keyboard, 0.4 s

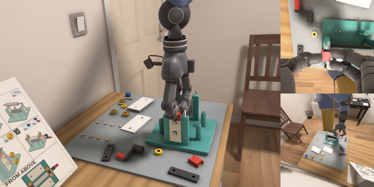R 76 306 578, -1 100 -1, 42 1 91, 15, tips 0 -22 159, 15 16 160, -15 16 160. Camera 429, -3 38 92, 100 8 0

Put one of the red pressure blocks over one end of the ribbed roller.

> f6 w1 x15 thumb 0 -2 1 index 0 2 1 middle 0 1 1
